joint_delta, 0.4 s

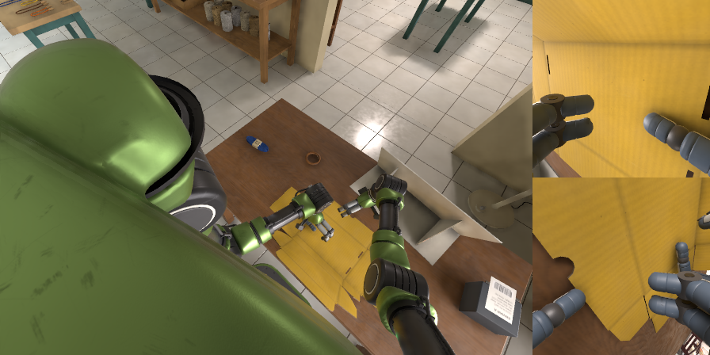R joints -21 31 47 5 -72 -139, 526 41 810, -55 32 -77, -76 19 62, 55, tips 0 -40 131, 12 31 131, -12 31 131. L joints -16 -7 97 -4 -92 -79, 390 55 799, -7 -58 -81, 6 81 -59, 42, tips 0 28 128, 12 -31 131, -12 -32 130. Torso joints 692. Base. Camera 77 47 1680, 35 34 -88, 70 -72 0

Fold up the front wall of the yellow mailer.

R505455642520344480488t500512498i500500500m500500500 L506502484512520490520t500525506i500500500m500500500 T499 B500500500
